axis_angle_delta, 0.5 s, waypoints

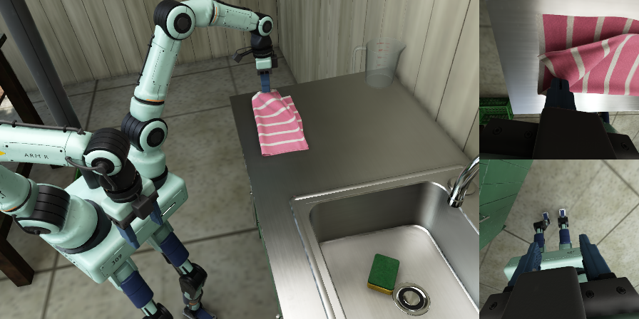R 275 -99 1092, 0 0 -100, 0 -100 0, 59. L 112 600 985, 5 -7 -100, 60 -80 9, 2. Camera 792 -337 1733, -50 54 -68, 80 59 -12

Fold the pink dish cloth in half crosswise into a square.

right position: 0.0 0.0 0.0
left position: -0.3 -0.1 -0.1; rotation: -0.16 0.99 0.04 0.6; gripper: 0.2
